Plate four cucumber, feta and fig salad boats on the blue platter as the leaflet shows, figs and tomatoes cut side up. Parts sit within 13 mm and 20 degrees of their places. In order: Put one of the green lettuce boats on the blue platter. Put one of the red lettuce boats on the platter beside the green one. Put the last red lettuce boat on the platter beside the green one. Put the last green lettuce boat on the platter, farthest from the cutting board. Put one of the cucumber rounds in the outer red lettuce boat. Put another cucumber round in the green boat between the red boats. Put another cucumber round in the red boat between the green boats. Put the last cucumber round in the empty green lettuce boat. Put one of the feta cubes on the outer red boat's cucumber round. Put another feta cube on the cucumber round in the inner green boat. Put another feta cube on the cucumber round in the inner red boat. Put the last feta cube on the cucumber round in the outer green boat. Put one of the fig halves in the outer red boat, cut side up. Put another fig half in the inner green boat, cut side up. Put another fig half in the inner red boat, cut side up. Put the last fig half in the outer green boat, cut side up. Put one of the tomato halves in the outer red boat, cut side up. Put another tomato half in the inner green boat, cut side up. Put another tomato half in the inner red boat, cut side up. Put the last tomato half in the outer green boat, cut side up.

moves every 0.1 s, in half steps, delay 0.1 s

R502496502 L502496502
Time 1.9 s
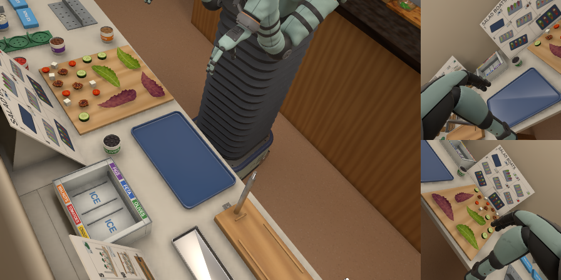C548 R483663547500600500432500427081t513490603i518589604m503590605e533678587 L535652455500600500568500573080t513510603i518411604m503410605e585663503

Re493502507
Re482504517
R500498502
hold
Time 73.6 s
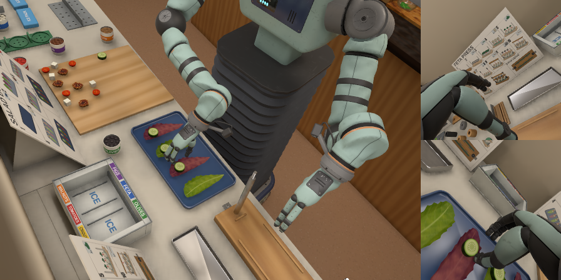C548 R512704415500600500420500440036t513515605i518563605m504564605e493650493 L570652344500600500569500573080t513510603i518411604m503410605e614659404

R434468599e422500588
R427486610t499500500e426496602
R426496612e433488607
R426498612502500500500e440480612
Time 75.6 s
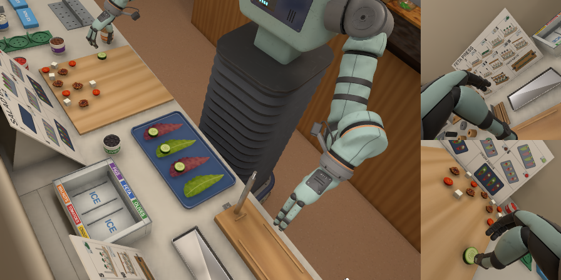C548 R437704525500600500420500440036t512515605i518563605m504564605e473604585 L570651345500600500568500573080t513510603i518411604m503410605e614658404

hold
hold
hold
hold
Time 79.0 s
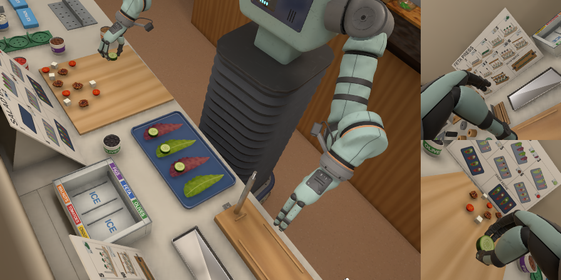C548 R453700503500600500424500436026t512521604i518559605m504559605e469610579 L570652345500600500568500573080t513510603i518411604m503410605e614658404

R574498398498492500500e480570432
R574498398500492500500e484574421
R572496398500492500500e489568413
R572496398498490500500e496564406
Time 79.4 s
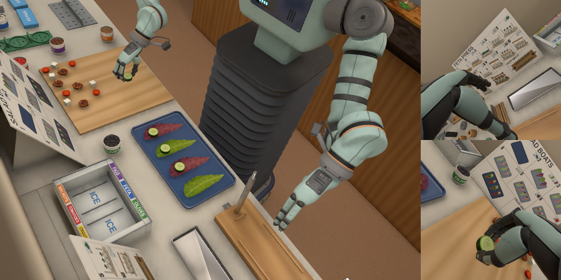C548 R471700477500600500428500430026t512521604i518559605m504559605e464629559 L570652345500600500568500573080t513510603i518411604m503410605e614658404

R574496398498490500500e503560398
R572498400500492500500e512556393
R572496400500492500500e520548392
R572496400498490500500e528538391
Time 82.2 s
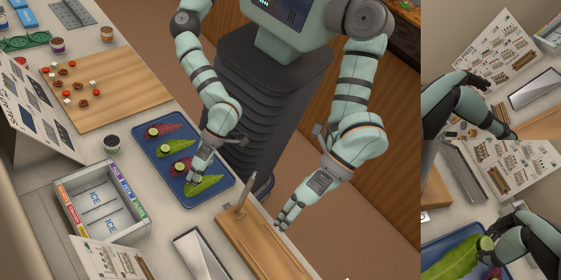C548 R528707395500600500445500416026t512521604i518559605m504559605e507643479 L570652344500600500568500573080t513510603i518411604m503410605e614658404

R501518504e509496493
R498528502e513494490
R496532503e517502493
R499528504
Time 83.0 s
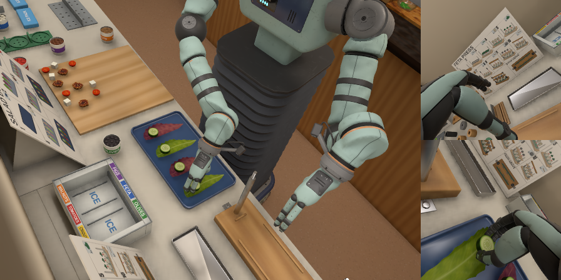C548 R528717395500600500445500416026t512521604i518559605m504559605e511644478 L570652344500600500568500573080t513510603i518411604m503410605e614659404

hold
R500498502t500504500i499498500m500499500
Rt499500500i500499500m500499500
R501498504t500499500i500501500m500501500
Rt500498500i500502500m500502500
Rt500498500i500503500m500503500
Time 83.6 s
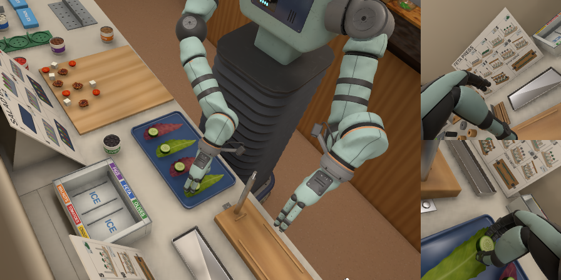C548 R528717395500600500445500416028t512519605i518559605m504560605e512645478 L570652344500600500568500573080t513510603i518411604m503410605e614659404

R498492502t500498500i500503500m500503500
R498476502t500497500
R497456505e473476496
R482432515t501498500e444466504
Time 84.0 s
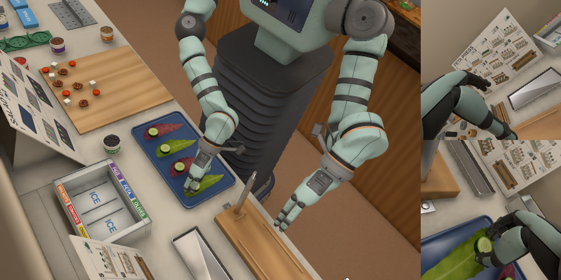C548 R527714395500600500445500416034t512516605i518563605m504563605e508642478 L570652344500600500568500573080t513510603i518411604m503410605e614659404

R460420528500502500500e424466519
R428438549e409474540
R404466565502504500500e406480558
R393486570e411486570
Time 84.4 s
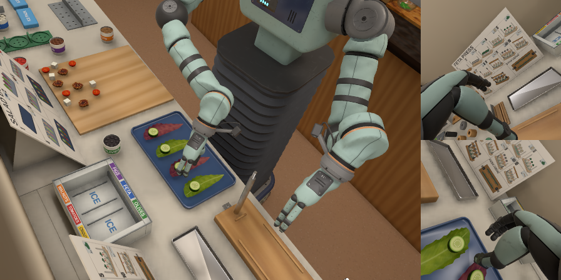C548 R516701403499600499444499417036t513515605i518563605m504563605e488636487 L570652344500600500569500573080t513510603i518411604m503410605e614659404

R390494573502504498500e420486577
R390496573500504498500e429484579
R391498573500504500500e439480580
R391498573502504500500e447478579
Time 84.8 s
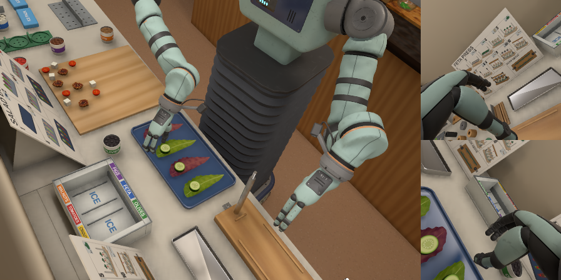C548 R491700418500600499442499419036t513515605i518563605m504563605e472633504 L570652344500600500569500573080t513510603i518411604m503410605e614659404

R391498573502504500500e455476577
R389498571500506500500e463476576
R391496571e470474571
R393498572502504500500e475474566
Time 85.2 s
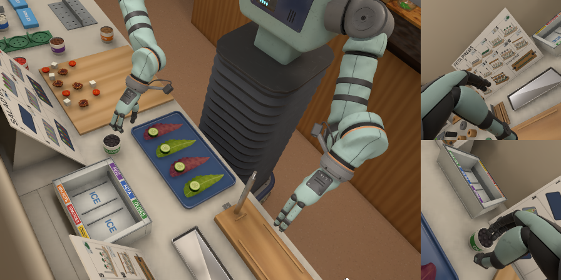C548 R470700432500600499439500420036t513515605i518563605m504563605e465629518 L570652344500600500569500573080t513510603i518411604m503410605e614659404

R393498572502504500500e481474561
R393496570500504500500e486474555
R393496568500504502500e491476546
R397500568e493478535
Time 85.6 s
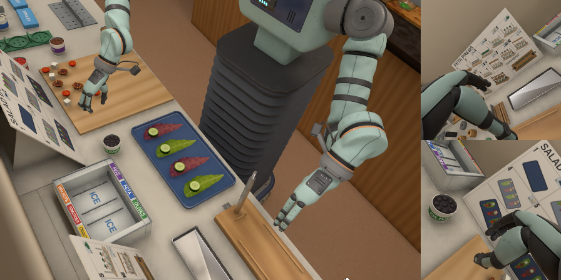C548 R442700449500600500437500422036t513515605i518563605m504563605e460621535 L570652345500600500568500573080t513510603i518411604m503410605e614659404

R406502562500502500500
R430504547
R456508531498502500500
R478506517500502502500
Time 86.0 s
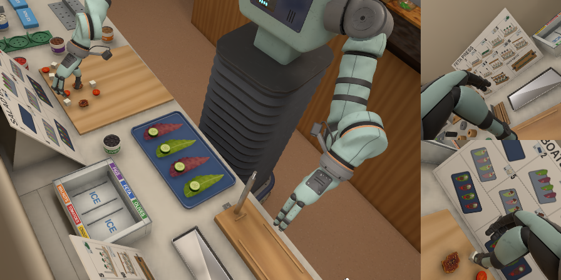C548 R425701460500600500436500423036t513515605i518563605m504563605e459619539 L570652345500600500568500573080t513510603i518411604m503410605e614659404

hold
hold
hold
hold
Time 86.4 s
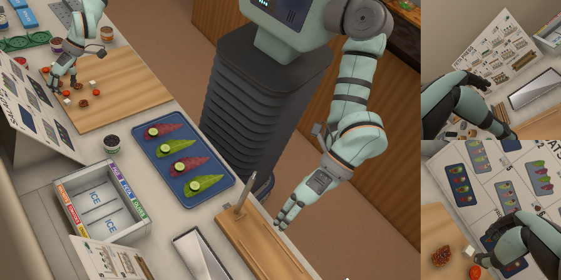C548 R422702462500600500436500424036t513515605i518563605m504563605e459619539 L570652345500600500568500573080t513510603i518411604m503410605e614659404

hold
R504498499
hold
hold
hold
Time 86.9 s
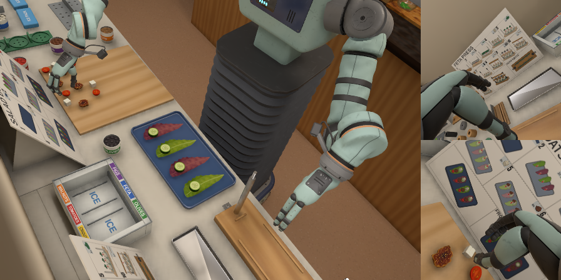C548 R422702462500600500436500424036t513515605i518563605m504563605e459619539 L570652345500600500568500573080t513510603i518411604m503410605e614659404

R502510502500502500500t500502500i500499500
R502526502500504500500t500506499i499497499m500498499
R502542500500506500500t500503500i500498500m500498500
R502550500498508500500t500502500m500499500
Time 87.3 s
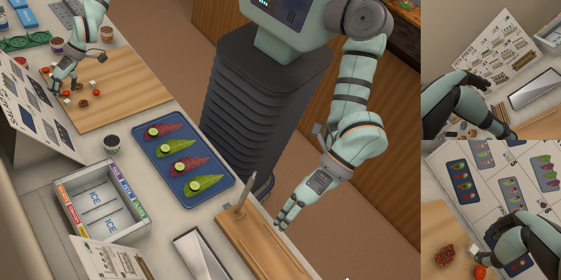C548 R422708462500600500433500425030t513519604i518561605m504562605e460624537 L570652345500600500568500573080t513510603i518411604m503410605e614659404

R502546500t500505499i500497500m500498500
R502532502t500501500i500499500m500499500
R502514502t500504499i500497499m500498499
Rt500498500i500501500m500499500
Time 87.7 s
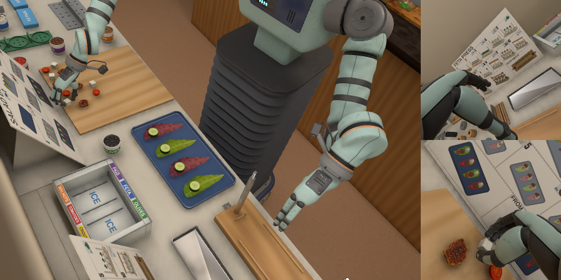C548 R423716461500600500432500427026t513521604i518559605m504561605e462630535 L570652345500600500568500573080t513510603i518411604m503410605e614659404

Ri500501500
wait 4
R500496502
hold
hold
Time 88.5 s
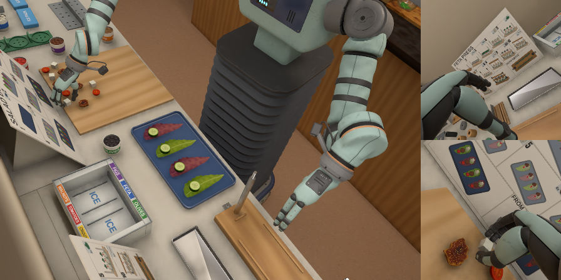C548 R422716461500600500432500427028t513520604i518560605m504560605e462630535 L570652345500600500568500573080t513510603i518411604m503410605e614659404

Rt500501500i500498500m500498500
Rt500507500i500493500m500492500
Rt500511500i500489500m500488500
Rt500506500i500494500m500495500
Rt500503499
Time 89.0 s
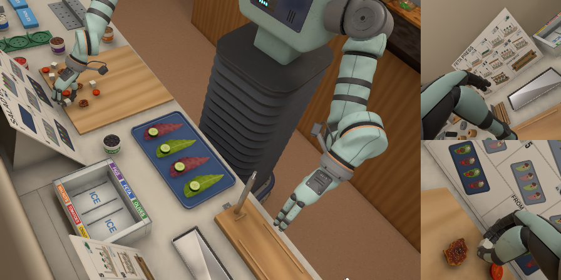C548 R422716461500600500432500427014t513526604i518553605m504552605e462630535 L570652345500600500568500573080t513510603i518411604m503410605e614659404

Rt500505498i500498499m500500499
R502494502
R502480502t500506499i499496499m500497499
R506460501
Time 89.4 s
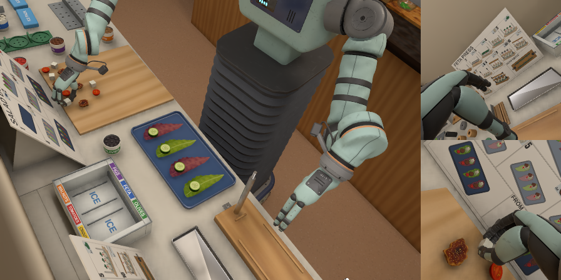C548 R422715461500600500432500427013t513527604i518553605m504553605e462630535 L570652345500600500568500573080t513510603i518411604m503410605e614659404

R522438497500502500500t501505499e488460516
R541426490500504500500
R574440481502506498500
R603464471502506498500
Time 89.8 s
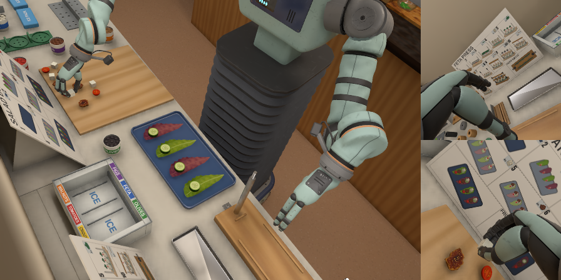C548 R432701459500600500430500429013t513527604i517552605m503552605e460621540 L570652345500600500568500573080t513510603i518411604m503410605e614659404

R616482467500508500500
R618494466500508500500
R618498466500508500500e508528460
R619498468500510498500e513530450
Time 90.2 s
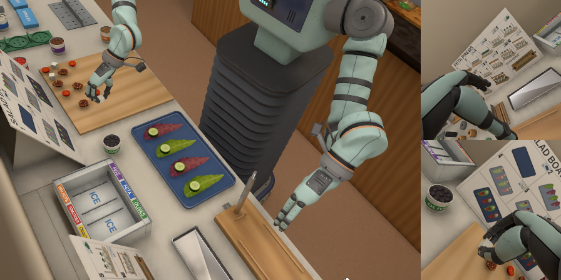C548 R457700452500600500425500434013t513527604i517552605m503552605e461626535 L570652345500600500568500573080t513510603i518411604m503410605e614659404

R619496468500510500500e518536443
R617498469502508500500e523540436
R611504469502506500500e529542435
R599508473500506500500
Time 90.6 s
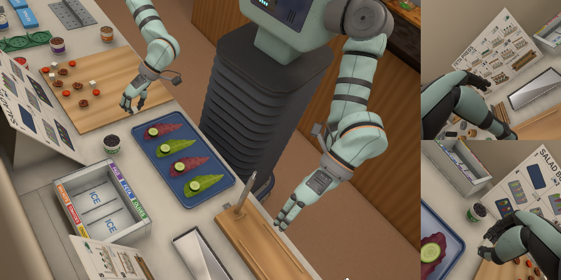C548 R480700445500600500421500438013t513527604i517552605m503552605e464633526 L570652345500600500568500573080t513510603i518411604m503410605e614659404

R570518482
R537526492500502500500
R516518500
Rt499505499
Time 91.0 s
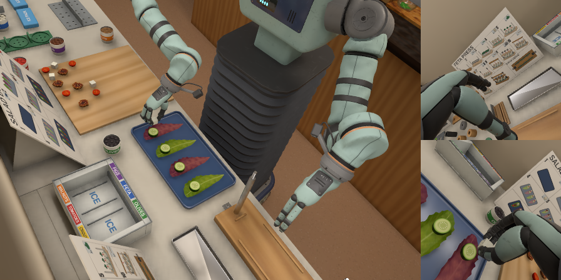C548 R493705442500600500420500440013t513527604i517552605m503552605e471642516 L570652344500600500568500573080t513510603i518411604m503410605e614659404

hold
hold
hold
hold
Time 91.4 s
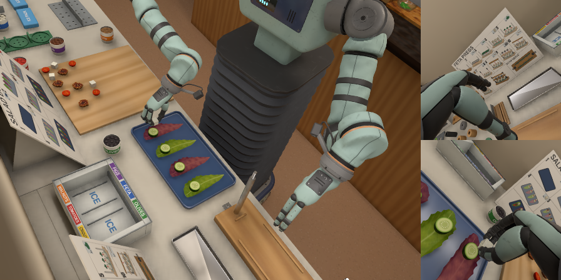C548 R493705442500600500420500440013t512526604i517552605m503552605e471642516 L570652344500600500568500573080t513510603i518411604m503410605e614659404

R498514502
R498532500
R500536500
R500532502
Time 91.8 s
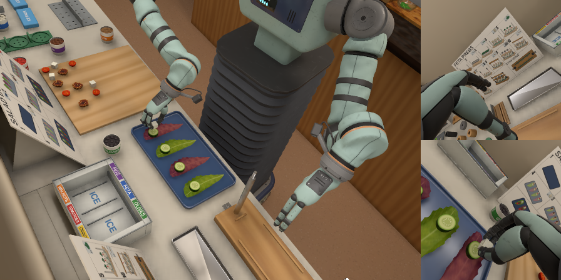C548 R493711441500600500420500440013t512526604i517552605m503552605e473645516 L570652344500600500568500573080t513510603i518411604m503410605e614659404

R500518502
R500504502e499496496
hold
hold
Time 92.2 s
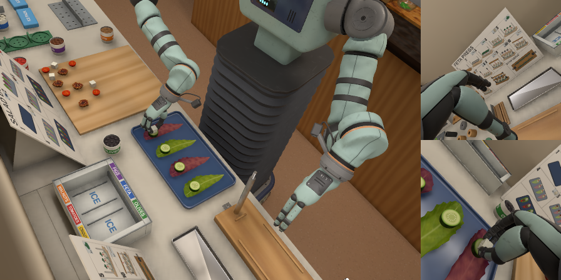C548 R493714441500600500420500440013t512526604i517552605m503552605e474645515 L570652344500600500568500573080t513510603i518411604m503410605e614659404

R500498502t501505499i500498499m500499500
Rt500502500i500499500
Rt500499500i500501500m500501500
Rt500498500i500501500
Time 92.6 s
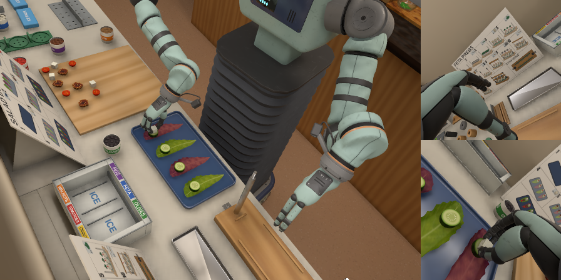C548 R493714441500600500420500440014t512526605i517553605m503552605e474645515 L570652344500600500568500573080t513510603i518411604m503410605e614659404

Rt500498500i500502500m500502500
R500494502t500498500i500503500m500503500
R500476502t500497500i500504500m500504500
R495456507
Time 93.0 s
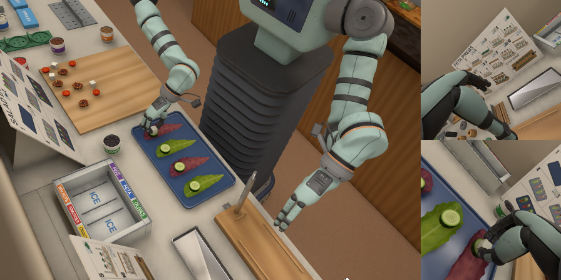C548 R493712441500600500420500440020t512523605i517556605m503556605e473644515 L570652344500600500568500573080t513510603i518411604m503410605e614659404

R473440524500498500500m500502500
R448436546500496500500t501499500
R423456566500496500500e453440578
R405478579500494498500e459438595
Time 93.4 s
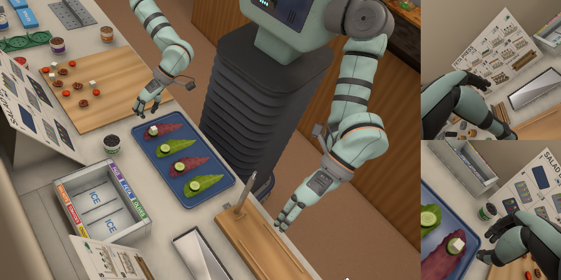C548 R485701448500600500421500439023t512522605i517557605m503557605e467638522 L570652344500600500569500573080t513510603i518411604m503410605e614659404

R397492584500492500500e473442601
R398496586500492500500e484444597
R399498586500494500500e493448588
R401498583500494500500e500450579
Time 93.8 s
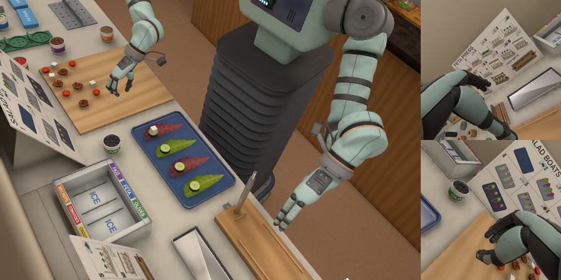C548 R459700469500600500425500434024t513521605i517557605m503558605e460622549 L570652345500600500569500573080t513510603i518411604m503410605e614659404

R403498581500494500500e504452566
R410500576500494500500
R432506557
R457510537
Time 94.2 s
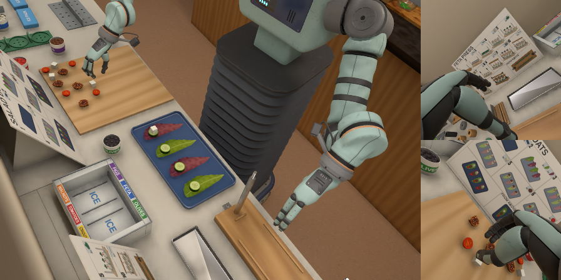C548 R440701484500600500428500431024t513521605i517557605m503558605e461614561 L570651345500600500568500573080t513510603i518411604m503410605e614659404

R481506519
hold
R502498500
hold
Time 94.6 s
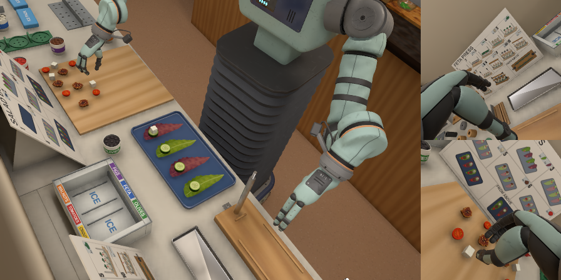C548 R437702487500600500428500431024t513521605i517557605m503558605e462614562 L570652345500600500568500573080t513510603i518411604m503410605e614659404

R502498500t500498500i500502500m500502500
R502510500
R502526502500498500500t500498500
R502542502
